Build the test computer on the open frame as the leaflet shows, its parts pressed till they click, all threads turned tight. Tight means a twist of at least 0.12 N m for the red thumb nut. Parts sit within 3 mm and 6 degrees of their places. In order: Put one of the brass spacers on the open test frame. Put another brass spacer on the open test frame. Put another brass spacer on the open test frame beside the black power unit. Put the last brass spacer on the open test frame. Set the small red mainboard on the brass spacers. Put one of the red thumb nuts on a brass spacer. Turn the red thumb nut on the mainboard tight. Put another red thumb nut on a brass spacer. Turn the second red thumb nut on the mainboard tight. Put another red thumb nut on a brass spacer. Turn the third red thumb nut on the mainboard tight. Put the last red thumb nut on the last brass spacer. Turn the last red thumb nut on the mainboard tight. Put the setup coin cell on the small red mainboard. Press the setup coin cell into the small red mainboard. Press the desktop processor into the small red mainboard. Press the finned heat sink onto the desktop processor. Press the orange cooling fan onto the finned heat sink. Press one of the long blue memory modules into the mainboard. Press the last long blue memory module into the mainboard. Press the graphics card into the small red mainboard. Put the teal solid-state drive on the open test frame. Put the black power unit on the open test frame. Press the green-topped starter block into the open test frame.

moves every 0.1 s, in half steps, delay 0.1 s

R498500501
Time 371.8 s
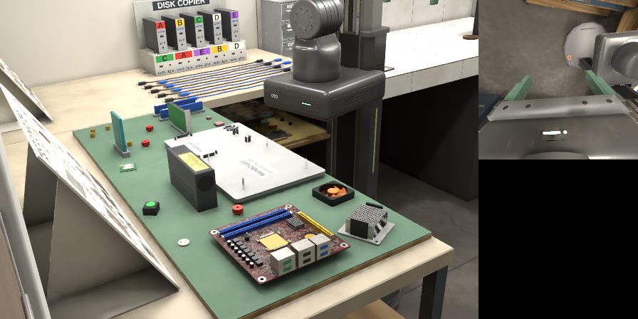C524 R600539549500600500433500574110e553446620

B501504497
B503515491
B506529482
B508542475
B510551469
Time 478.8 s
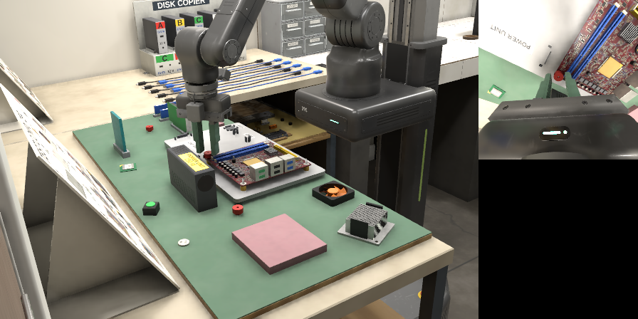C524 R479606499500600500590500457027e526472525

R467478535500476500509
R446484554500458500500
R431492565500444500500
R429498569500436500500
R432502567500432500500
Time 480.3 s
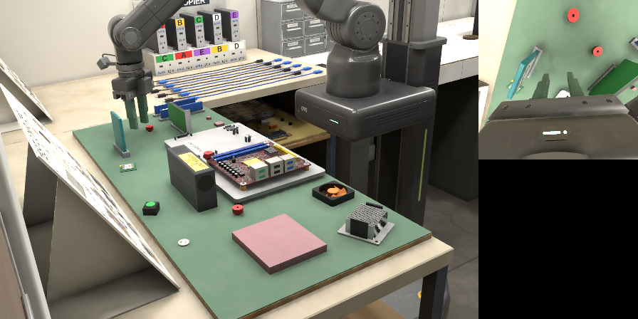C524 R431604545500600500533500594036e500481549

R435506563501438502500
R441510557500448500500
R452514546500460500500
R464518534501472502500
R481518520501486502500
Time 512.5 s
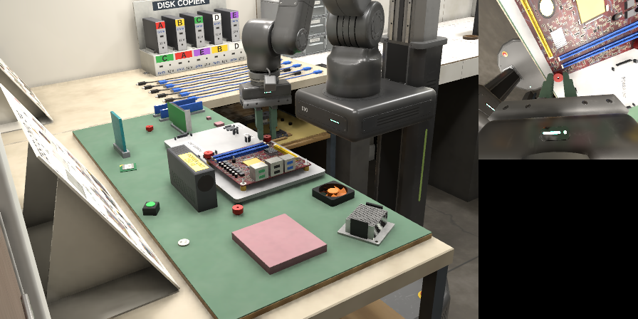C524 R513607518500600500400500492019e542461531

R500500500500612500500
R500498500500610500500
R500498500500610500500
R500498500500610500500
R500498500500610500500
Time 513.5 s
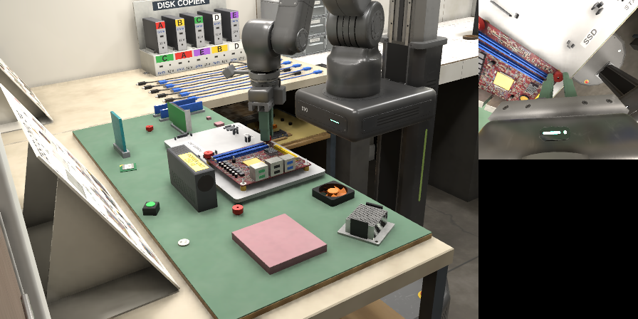C524 R513607518500600500542500591019e542461531

R501498502500610500500
R501498502500612500500
R501498502500612500500
R501498502500610500500
R501498502500602500510
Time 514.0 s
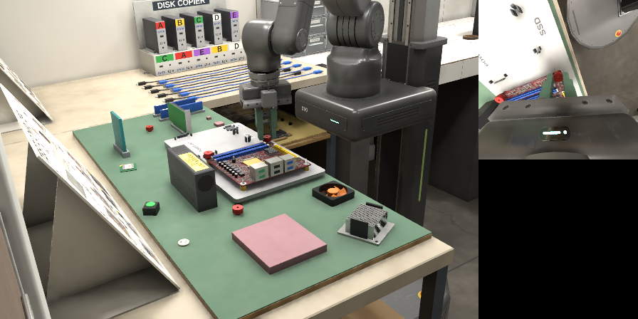C524 R513607518500600500600500510019e542461531

R501498502500564500508
R501498502500524500500
hold
hold
hold
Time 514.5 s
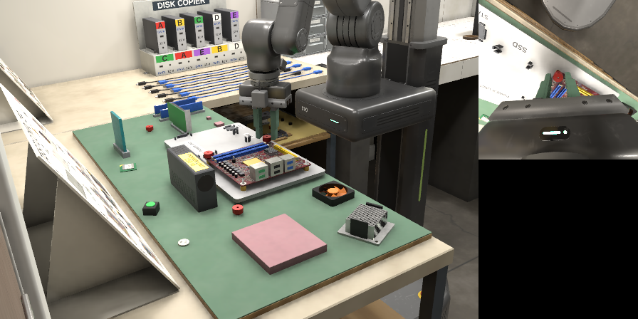C524 R513607518500600500592500461027e542461531

R501500502500454500500
R501500502500408500500
R500500500500390500500
R500498500500388500500
R501498502500390500500
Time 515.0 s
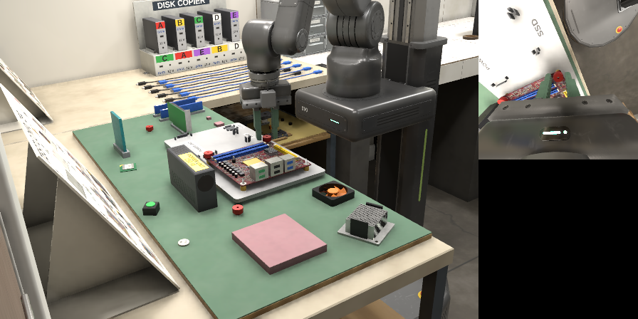C524 R513607518500600500597500525027e542462531

R501498502500390500500
R501500502500390500500
R501500502500390500500
R501500502500388500500
R501498502500388500500
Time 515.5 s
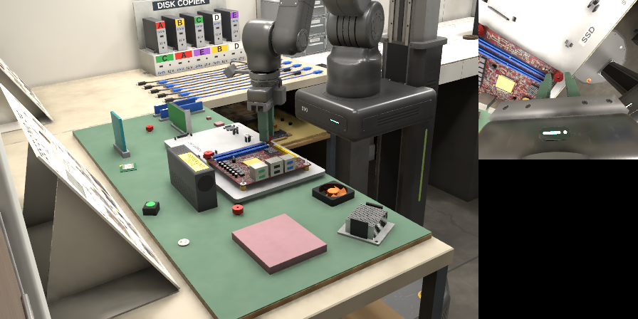C524 R513607518500600500528500596027e542461531

R501498502500390500500
R501498502500390500500
R501500502500390500500
R501500502500390500500
R501500502500390500500
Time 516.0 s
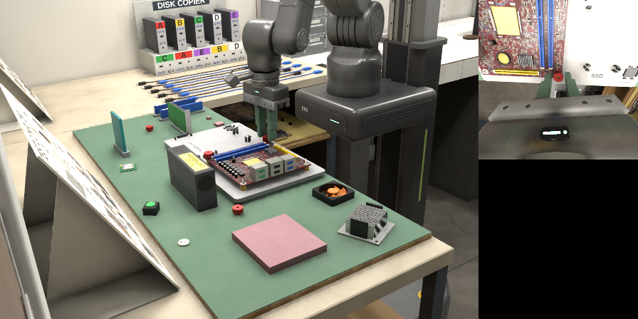C524 R513607518500600500431500572027e542461531

R500498500500390500500
R500498500500388500500
R501500502500388500500
R501500502500390500500
R501498502500390500500
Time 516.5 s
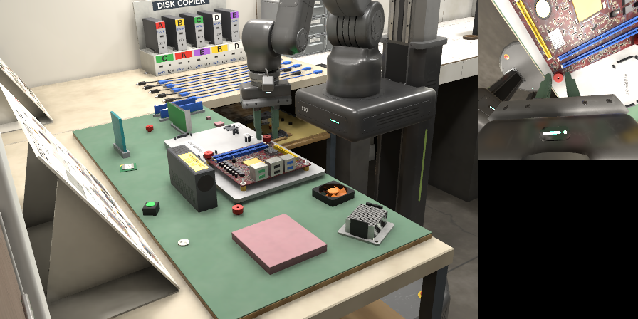C524 R513607518500600500403500477027e542461531

R501498502500390500500
R499500503500390500500
R500500500500390500500
R500498500498390501500
R501498502498388501500
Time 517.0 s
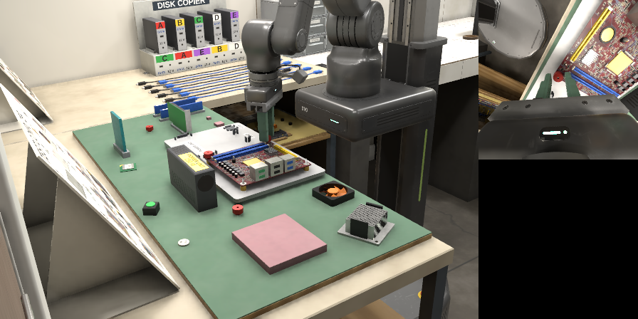C524 R513607518500600500470500404027e542462531

R501500502500388500500
R501500502500390500500
R501498502500398500500
R501498502500436500500
R501500502500476500500
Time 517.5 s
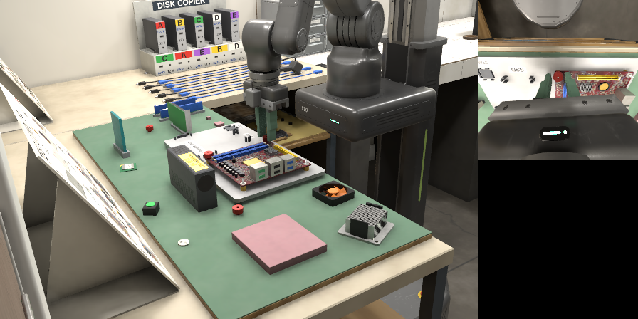C524 R513607518500600500563500422027e542461531

hold
R501498502500500500473
hold
hold
R500500500
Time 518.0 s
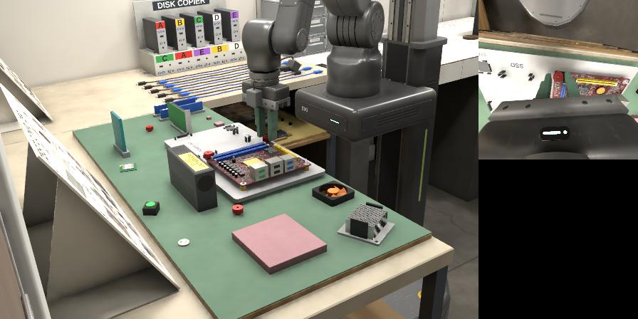C524 R513607518500600500566500425023e542461531

hold
hold
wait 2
R500500500500546500500
R500500500500590500500
R500500500500606500500
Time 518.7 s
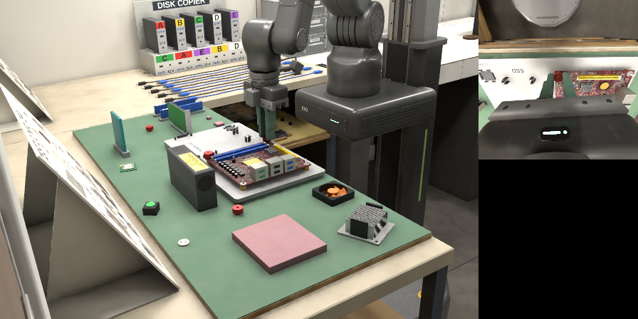C524 R513607518500600500547500412017e542461531

R500500500500606500500
R500500500500608500500
R500500500500608500500
R498500501500606500500
R499500503500606500500
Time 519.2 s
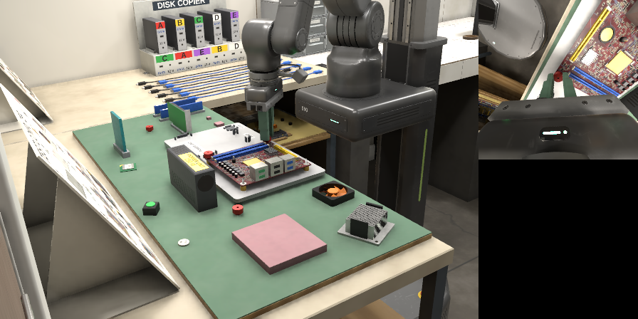C524 R513607518500600500451500413017e542461531

R499500503500608500500
R501500502500608500500
R501500502500606500500
R501500502500606500500
R501500502500608500500
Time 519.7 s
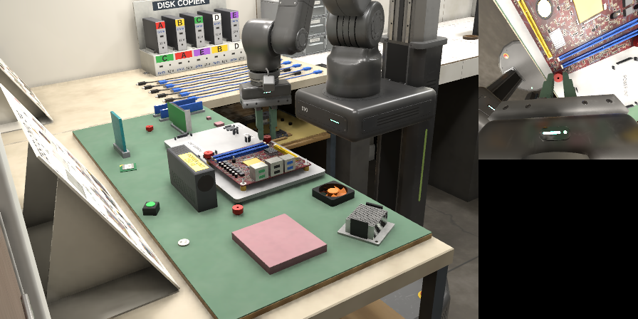C524 R513607518500600500400500495017e542461531

R501500502500608500500
R501500502500606500500
R501500502500606500500
R501500502500608500500
R501500502500610500500
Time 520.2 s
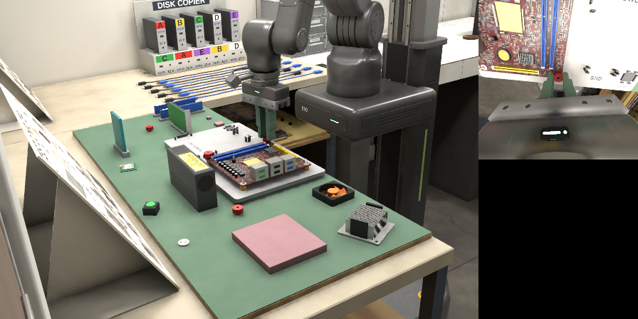C524 R513607518500600500442500581017e542461531

R501500502500610500500
R501500502500610500500
R501500502500610500500
R501500502500610500500
R501500502500610500500
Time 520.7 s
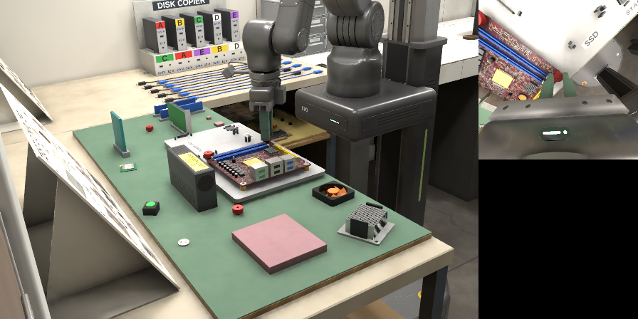C524 R513607518500600500537500593018e542461531

R500500500500610500500
R501500502500610500500
R501498502500608500500
R501498502500610500500
R501498502500606500500
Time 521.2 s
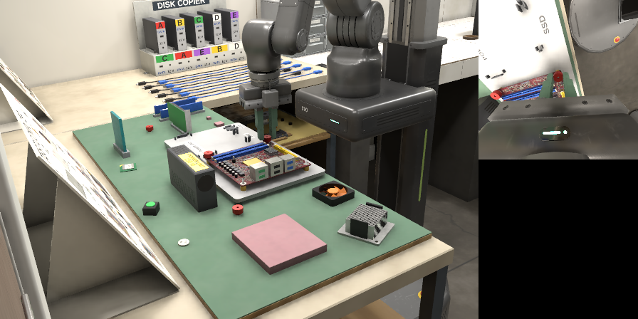C524 R513607518500600500598500518019e542461531

R501500502500576500500
R501500502500542500500
R500500500500520500500
hold
hold
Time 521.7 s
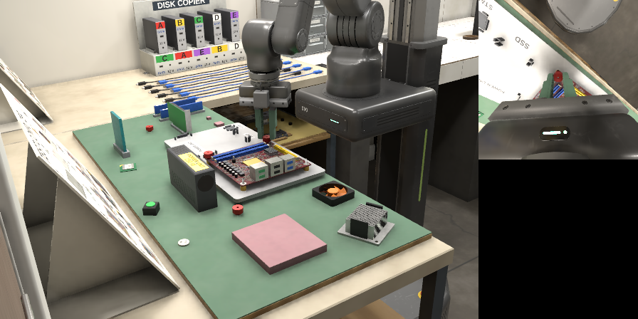C524 R513607518500600501596500471018e542461531

R501500502498504501510
hold
hold
hold
hold
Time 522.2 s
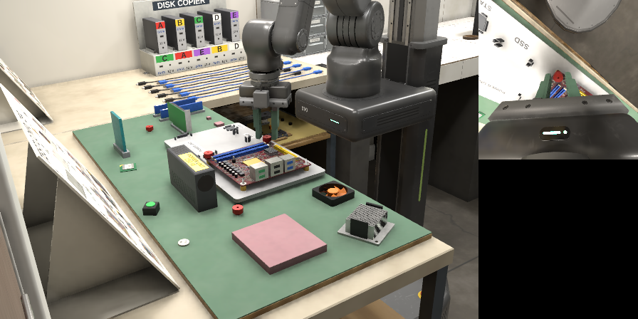C524 R513607518500600500595500470028e542461531

hold
R500488500
R498476504500498500500
R482466513500492500500
R465462523500482500508
R442466536500466500500
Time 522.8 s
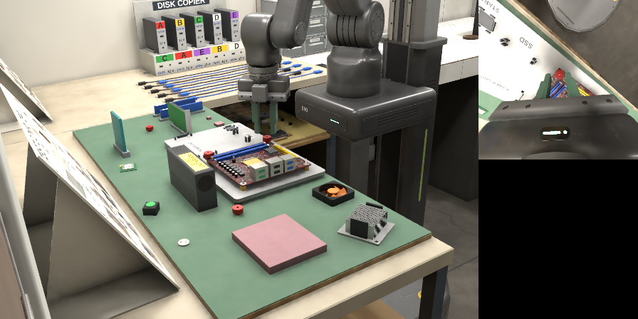C524 R511603519500600500596500472028e544459535

R426476547500452500500
R416486555500442500500
R416490555500436500500
R419492551501434502500
R422492549501432502500
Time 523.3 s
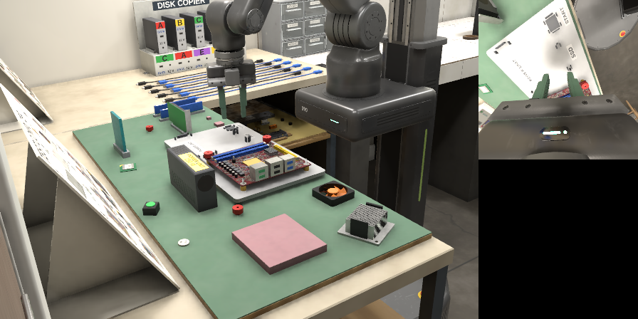C524 R491597532501600499599500517036e535458546

R426494547501432502500
R426494547501432502500
R427494546501432502500
R427494546500434500500
R426492547500434500500
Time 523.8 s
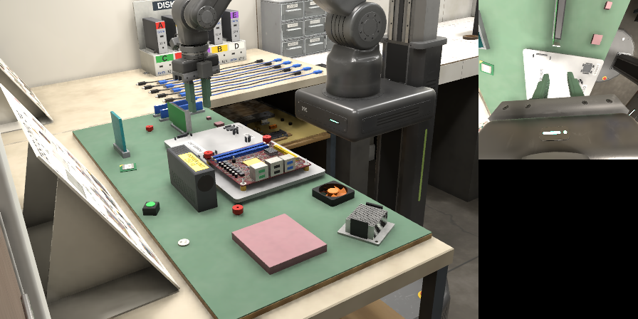C524 R468595546500600499565500576036e522462553

R424492548501432502500
R422492549501432502500
R419496551501434502500
R420506550500442500500
R427520546500450500500
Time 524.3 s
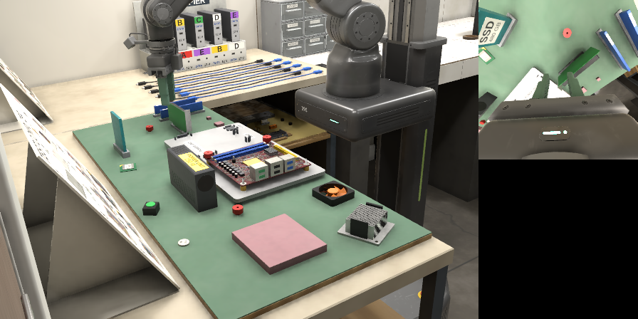C524 R449594558500600500514500599036e512468559

R443538537501462502500
R460550527501476502500
R477552516501486502500
R491546508
R498532501
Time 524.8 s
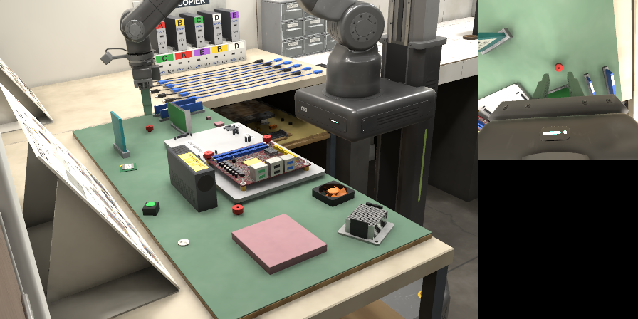C524 R434605567501600500483500598036e498479562

R502518499
R502508499
hold
hold
hold
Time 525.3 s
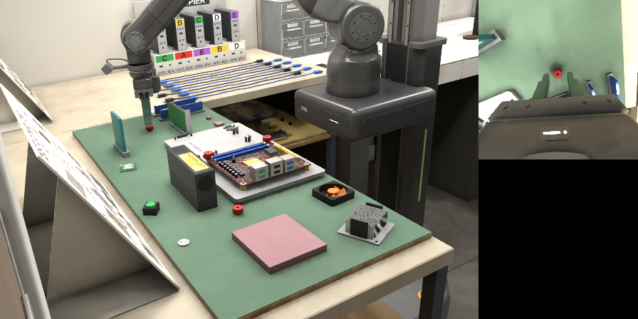C524 R434610567500600500482500598036e495482562

hold
hold
R503496498
hold
R503498498
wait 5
R502508499
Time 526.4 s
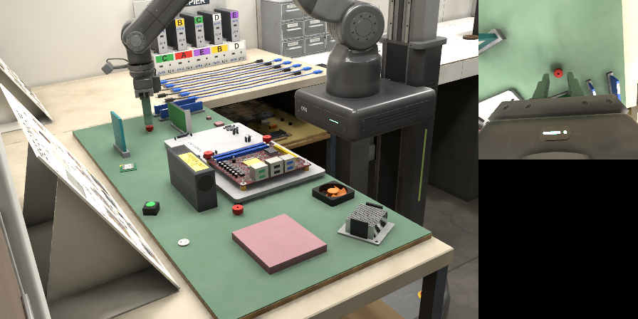C524 R434610567500600500482500598036e496482562

R502518499
R502520499
R500514500
R501508502
R503506501
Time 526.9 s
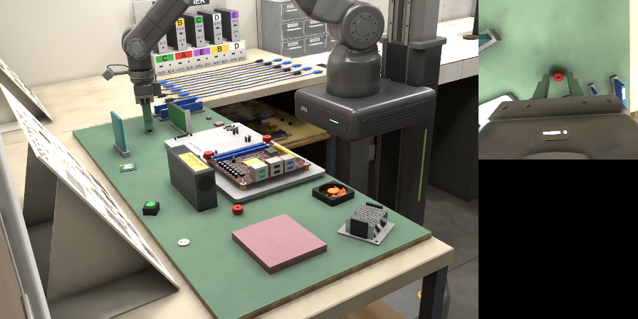C524 R434614567500600500482500598036e494484561

hold
hold
R502498499500498500464
hold
R503498501500500500500
